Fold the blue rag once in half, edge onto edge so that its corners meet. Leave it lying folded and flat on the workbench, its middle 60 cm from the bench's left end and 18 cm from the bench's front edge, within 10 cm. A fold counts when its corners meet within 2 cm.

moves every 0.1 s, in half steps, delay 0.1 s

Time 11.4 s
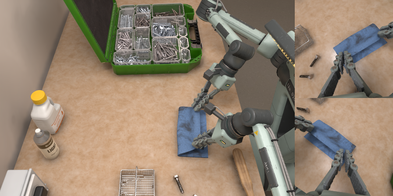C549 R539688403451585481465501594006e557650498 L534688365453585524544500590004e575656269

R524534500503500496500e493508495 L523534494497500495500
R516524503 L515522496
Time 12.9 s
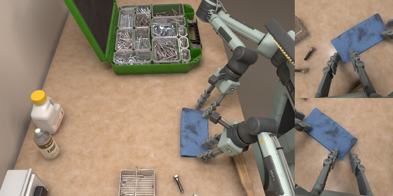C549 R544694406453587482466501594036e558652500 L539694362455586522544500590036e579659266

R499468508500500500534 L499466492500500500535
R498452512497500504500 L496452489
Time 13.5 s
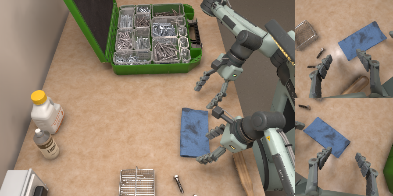C549 R544681411450584481465500594087e563647504 L537681357455586522544500590088e583655265

R498456540497500508500 L490458460500500500500
R501466535 L495466465
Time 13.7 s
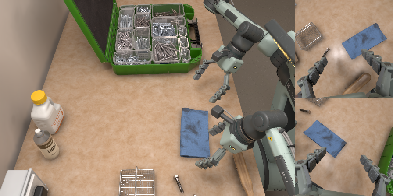C549 R543675415447583480465500594114e567647508 L536676353455587522544500590115e584655264

R502478525500502502500 L496480473
R500490514500502502500 L496490487
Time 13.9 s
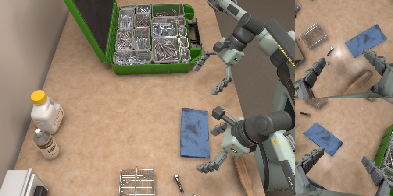C549 R543671419446581480465500594116e571647512 L535671349455587523544500590116e587655262

hold
hold
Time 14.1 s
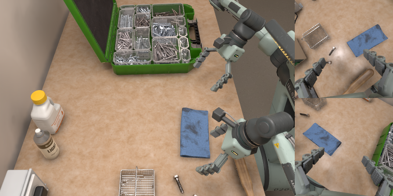C549 R543670420445581480466500594116e573647513 L535670347455587523544500590116e588655262

hold
hold
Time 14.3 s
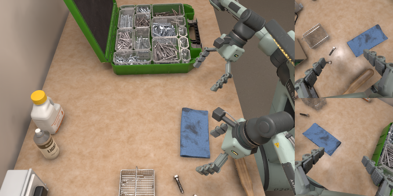C549 R543670420445581480466500594116e573647513 L535670347455587522544500590116e588655262

hold
hold
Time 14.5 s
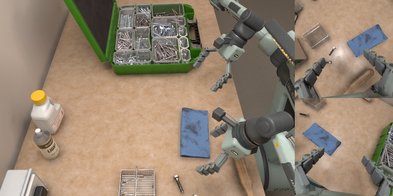C549 R543670420445581480466500594116e573647513 L535670347455587522544500590116e588655262

hold
hold
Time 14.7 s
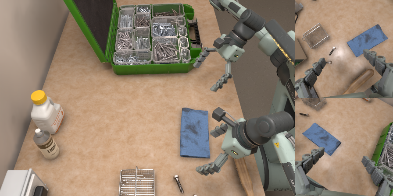C549 R543670420445581480466500594116e573647513 L535670347455587522544500590116e588655262

hold
hold
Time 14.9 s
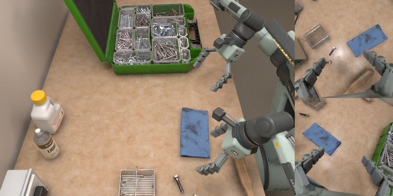C549 R543670420445581480466500594116e573647513 L535670347455587522544500590116e588655262

done
